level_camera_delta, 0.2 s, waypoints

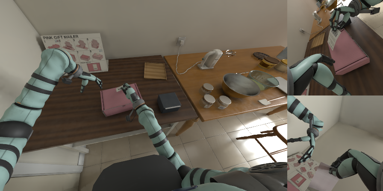R -101 403 355, -61 35 71, -12 -93 35, 0, tips 12 35 104, 17 42 105, 3 46 105. L -278 414 357, -20 97 -16, -77 -26 -59, 81, tips 13 11 103, 18 -89 104, 3 -89 105. Base. Head -11 43. Camera 581, 3 79 61, 100 -3 0

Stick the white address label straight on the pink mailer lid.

R502501501499498500501t501508497i500493497m500499500 L501501500500500500500t500499500i500500500m500500500 B500500500 E500500
